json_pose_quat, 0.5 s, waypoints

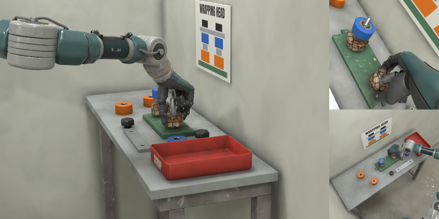R 519 -439 48, -1 0 -100, 99 17 -1, 49, tips 15 12 125, 24 76 126, 7 77 126, -10 40 66, -21 39 59. Base. Camera -349 -1557 455, 58 77 -26, 79 -61 -3
{"arm": {"position": [0.519, -0.439, 0.048], "rotation": [0.003, -0.644, -0.765, 0.003], "gripper": 0.049, "thumb": [0.015, 0.012, 0.125], "index": [0.024, 0.076, 0.126], "middle": [0.007, 0.077, 0.126], "ring": [-0.010, 0.040, 0.066], "little": [-0.021, 0.039, 0.059]}, "base": [0.000, 0.000, 0.000]}

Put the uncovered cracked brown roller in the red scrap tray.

{"arm": {"position": [0.520, -0.440, 0.068], "gripper": 0.032, "thumb": [0.016, 0.033, 0.122], "index": [0.023, 0.067, 0.124], "middle": [0.006, 0.066, 0.123], "ring": [-0.010, 0.040, 0.061], "little": [-0.020, 0.040, 0.055]}}
